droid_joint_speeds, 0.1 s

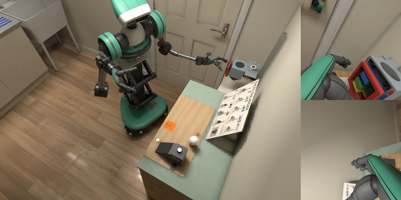R joints 30 35 24 137 47 -82 125, 474 -303 1317, 75 65 16, 64 -63 -43, 96, tips 15 -12 123, 21 106 124, 4 106 125, -13 107 122, -28 104 102. L joints 1 16 18 95 -45 -48 142, 502 565 880, 88 31 -36, 33 -94 0, 96, tips 15 13 123, 23 -106 124, 6 -106 125, -10 -40 66, -22 -39 59. Torso joints 286. Base. Camera 1075 -643 2064, -48 35 -81, 63 77 -4

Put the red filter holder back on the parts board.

[0.00, 0.00, 0.00, 0.00, 0.00, 0.00, 0.00, 0.00, 0.000, 0.000, 0.000, 0.000, 0.000, 0.000, 0.000, 0.000, 0.000, 0.000, 0.000, 0.000, 0.000, 0.000, 0.000, 0.01, 0.00, 0.00, -0.02, -0.01, 0.01, 0.01, 0.00, 0.000, 0.000, 0.000, 0.000, 0.000, 0.000, 0.000, 0.000, 0.000, 0.000, 0.000, 0.000, 0.000, 0.000, 0.000, 0.000, 0.000, 0.000, 0.00]
